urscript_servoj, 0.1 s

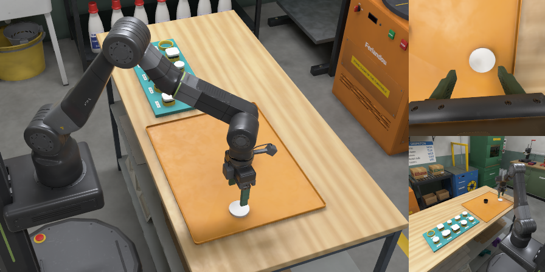R joints 32 45 68 0 67 -32, 521 -363 893, -1 0 -100, 0 -100 0, 73. Torso joints 388. Base. Camera 69 -1273 2015, 27 69 -67, 94 -35 1
servoj([0.5547, 0.7928, 1.1843, -0.0017, 1.1689, -0.5505])
rq_move(85)
set_torso([0.388])
set_base([0.000, 0.000, 0.0000])

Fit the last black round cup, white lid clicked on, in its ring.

servoj([0.5709, 0.8451, 1.1860, -0.0061, 1.1092, -0.5638])
set_base([0.000, 0.000, -0.0001])
